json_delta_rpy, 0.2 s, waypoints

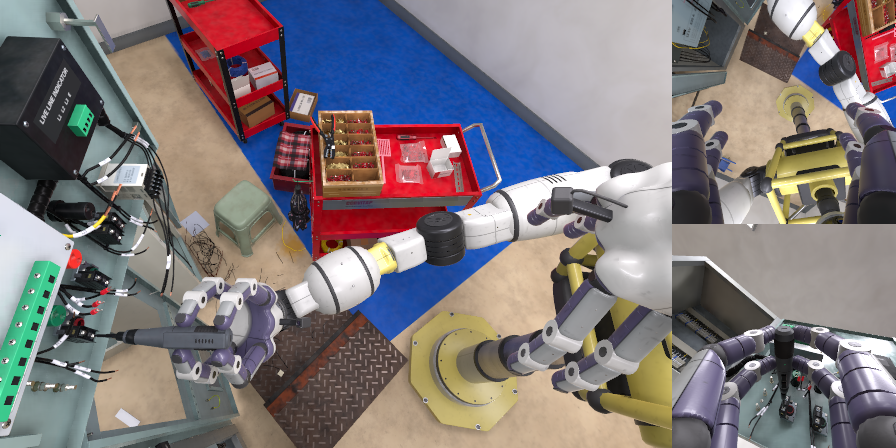R 945 188 1428, 17 34 92, 11 -94 33, 23, tips 29 -24 233, 29 25 234, -29 25 234, -29 -25 234. L 463 69 1502, 0 0 -100, -25 -97 0, 202, tips 29 117 235, 29 -117 235, -29 -117 235, -29 117 235. Camera 783 249 1960, -1 -46 -89, -99 -12 7

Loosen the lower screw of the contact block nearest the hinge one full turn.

{"right": {"position": {"x": -7.6, "y": 0.2, "z": 1.3}, "rotation": {"roll": -3.1, "pitch": -0.6, "yaw": -0.1}, "grip": 0.04, "thumb": {"thumb_x": 0.1, "thumb_y": 22.6, "thumb_z": -9.6}, "index": {"index_x": 1.0, "index_y": -31.1, "index_z": -13.0}, "middle": {"middle_x": 0.0, "middle_y": -31.8, "middle_z": -13.9}, "ring": {"ring_x": 1.0, "ring_y": 32.1, "ring_z": -13.1}}, "left": {"position": {"x": 0.0, "y": -0.2, "z": 0.0}}}
